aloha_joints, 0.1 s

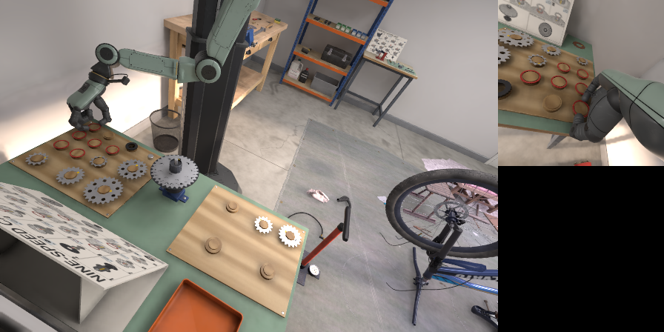R joints 104 9 83 34 -71 -42, 86 -515 7, 19 8 -98, 44 -90 1, 19, tips 22 29 128, 23 83 130, 8 52 82, -13 49 73. Torso joints 755. Base. Camera 900 -448 637, -56 48 -68, 43 87 26
[1.819, 0.161, 1.455, 0.585, -1.239, -0.725, 0.17, 0.022, 0.029, 0.128, 0.023, 0.083, 0.130, 0.008, 0.052, 0.082, -0.013, 0.049, 0.073, 0.755, 0.000, 0.000, 0.000]

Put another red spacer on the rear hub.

[1.819, 0.161, 1.464, 0.583, -1.247, -0.720, 0.14, 0.022, 0.032, 0.128, 0.023, 0.081, 0.130, 0.008, 0.052, 0.082, -0.013, 0.049, 0.073, 0.754, 0.000, 0.000, 0.000]
